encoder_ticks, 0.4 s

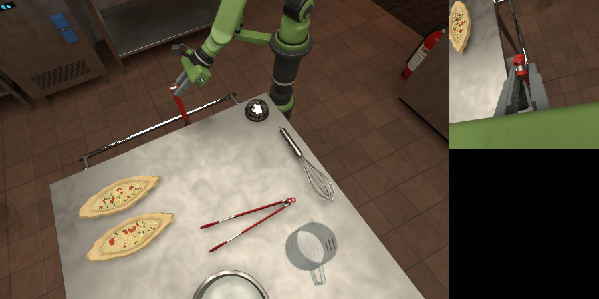R joints 29 27 117 -130 20 -46, 426 -305 1000, 49 -56 -67, -75 -66 0, 17. Camera 899 68 1628, -44 -21 -87, -32 94 -6
2380,2358,3378,566,2281,1530,17

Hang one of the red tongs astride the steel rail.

2380,2419,3397,386,2343,1690,12
